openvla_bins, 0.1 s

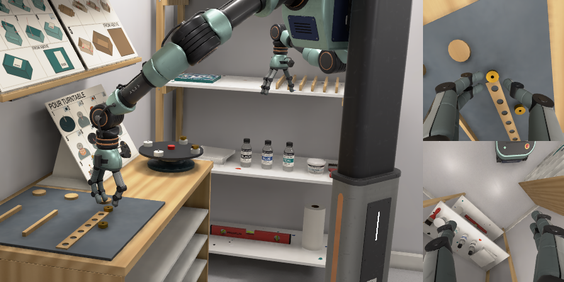R 276 -211 2347, -3 97 25, -82 12 -56, 126, tips 0 -75 146, 12 74 147, -12 74 147. L -284 159 1560, -3 97 24, 81 17 -57, 34, tips 0 26 145, 12 -25 147, -12 -25 146. Base. Camera 595, 3 -97 -25

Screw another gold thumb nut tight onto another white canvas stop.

128 128 128 128 128 128 255 128 128 128 128 128 128 128 128 128 128 130 129 128 128 128 68 128 128 128 128 128 128 128 128 128 128 128 128
